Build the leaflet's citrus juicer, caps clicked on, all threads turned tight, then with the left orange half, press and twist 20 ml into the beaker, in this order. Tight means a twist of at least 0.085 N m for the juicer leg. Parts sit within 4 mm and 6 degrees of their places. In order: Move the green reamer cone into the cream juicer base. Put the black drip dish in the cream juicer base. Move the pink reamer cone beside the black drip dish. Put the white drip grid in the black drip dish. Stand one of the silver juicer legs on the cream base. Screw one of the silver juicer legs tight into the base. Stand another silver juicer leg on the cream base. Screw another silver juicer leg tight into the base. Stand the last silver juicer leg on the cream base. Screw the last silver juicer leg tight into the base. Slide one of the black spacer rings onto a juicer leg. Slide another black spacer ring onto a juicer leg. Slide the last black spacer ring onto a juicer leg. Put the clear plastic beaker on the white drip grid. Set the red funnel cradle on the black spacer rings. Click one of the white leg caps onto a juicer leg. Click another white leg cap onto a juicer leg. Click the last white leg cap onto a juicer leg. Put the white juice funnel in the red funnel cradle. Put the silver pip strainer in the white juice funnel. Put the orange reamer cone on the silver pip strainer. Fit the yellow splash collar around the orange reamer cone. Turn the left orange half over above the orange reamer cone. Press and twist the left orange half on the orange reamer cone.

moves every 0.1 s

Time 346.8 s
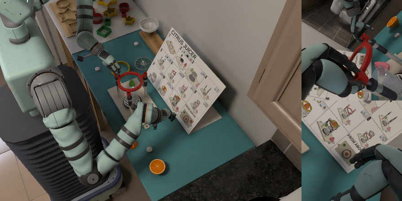C553 R508767415500600500582500557068t513499605i518579605m503579605e441750352 L456752473540591487430539559008t512475604i518451606m503458605e418671547

L499502499502500502500t503486496m501503498
hold
L499499500
L499498500500500500500
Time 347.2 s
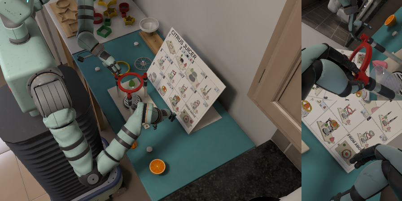C553 R508768415500600500582500557068t513499605i518579605m503579605e441750352 L456753473538592489429537560008t513475604i518451606m504458605e419671545

hold
hold
L499502501
L499505501501500499500
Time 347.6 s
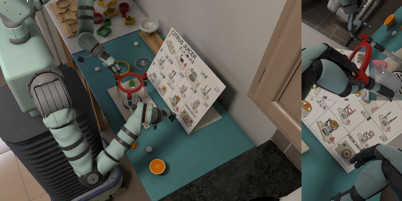C553 R508768415500600500582500557068t513499605i518579605m503579605e441750352 L456754473538592489429537560008t513475604i518451606m504458605e419671545

L498504500
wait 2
L499499500
Lt501490497i499510497m500502499
Lt500496499i500503499m500501500
Lt500501500i500499500m500499500
Lt500502500m500499500
Lt500502500i500499499m500498499
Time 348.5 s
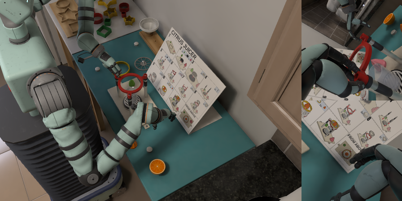C553 R508768415500600500582500557068t513499605i518579605m503579605e441750352 L456755473539592489429537560011t513476604i518449607m504457605e419672545

Lt500502500i500498500m500497500
Lt500506500i500493499m500492500
Lt500507500i500492499m500486500
Lt500504500i500495499m500488500
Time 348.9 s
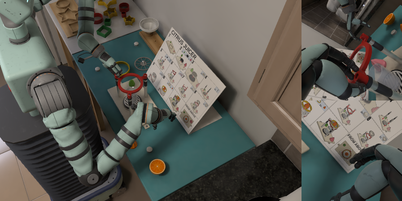C553 R508767415500600500582500557068t513499605i518579605m503579605e441750352 L456755473539592489429537560023t512481604i518443606m503449605e419672545

Lt501500500
L499497501t500497500
L498489502500499501500
L498482507500497502500e494480502
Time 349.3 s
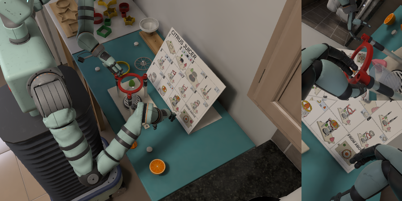C553 R508768415500600500582500557068t513499605i518579605m503579605e441750352 L456753473538592490429536560027t513481604i518441605m503441605e419670546

Re499501502 L496493523501493505500e488481507
L494508538501489509500e483490513
L493515545501487512500e482493513
L494515547501486512500
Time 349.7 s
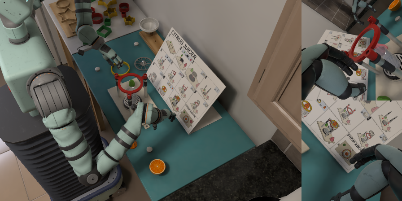C553 R508767415500600501582499557068t513499605i518579605m503579605e441750353 L454755488528596495417526549026t512480604i518441605m503441605e412664550

L494516547501486512500e476501518
L493516547501486512500e473507519
L493516546500487511500e474506517
L494515543500487511500e480504512
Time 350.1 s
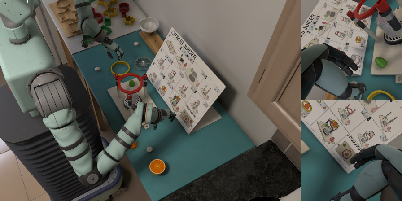C553 R508767415500600501582499557068t513499605i518579605m503579605e441751353 L451763508511599500405510531026t512480604i518441605m503441605e400666558

L495512536500489509500e487501507
L496508526500492506500e491499505
L497504513500496504500e496502502
hold
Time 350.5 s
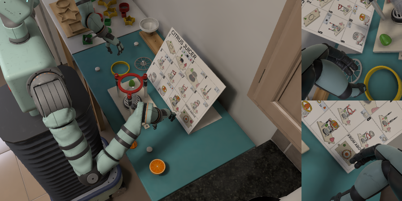C553 R508767415500600500582500557068t513499605i518579605m503579605e441750353 L449767520500600499402500519026t512480604i518441605m503441605e396667561

L500499500
hold
B499500500
B490500500
